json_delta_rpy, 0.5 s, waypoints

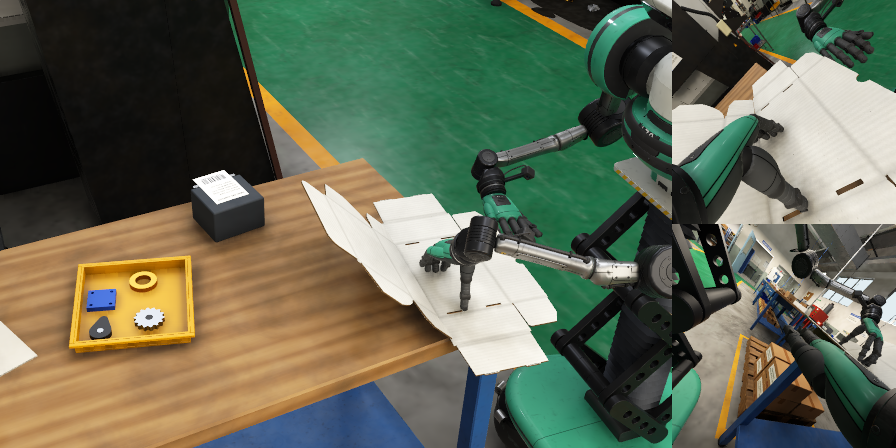R 290 -143 754, 7 47 -88, 12 87 48, 30, tips 56 103 74, 27 143 96, 4 153 102, -18 145 97, -40 124 84. L 541 39 864, 1 -3 -100, 6 100 -3, 96, tips 14 13 122, 21 -105 124, 4 -106 124, -13 -107 121, -28 -103 103. Base. Camera 1253 1245 1973, -29 -76 -57, -94 34 2

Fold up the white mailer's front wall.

{"right": {"position": {"x": 37.6, "y": 6.1, "z": 0.3}, "rotation": {"roll": -0.2, "pitch": 0.1, "yaw": -0.1}, "index": {"index_x": -0.4, "index_y": 0.1, "index_z": 0.4}, "middle": {"middle_x": 0.0, "middle_y": 0.1, "middle_z": -0.1}, "ring": {"ring_x": 0.0, "ring_y": -0.5, "ring_z": 0.2}, "little": {"little_x": 0.0, "little_y": 0.2, "little_z": 0.0}}, "left": {"position": {"x": -0.9, "y": 1.0, "z": -13.5}, "rotation": {"roll": 1.4, "pitch": 0.7, "yaw": 0.0}, "thumb": {"thumb_x": 0.9, "thumb_y": -1.7, "thumb_z": 0.9}, "index": {"index_x": 0.2, "index_y": -1.0, "index_z": -0.7}, "middle": {"middle_x": 0.2, "middle_y": -1.5, "middle_z": 2.0}, "ring": {"ring_x": 0.1, "ring_y": 0.2, "ring_z": 0.0}, "little": {"little_x": -0.2, "little_y": -1.1, "little_z": -0.3}}}
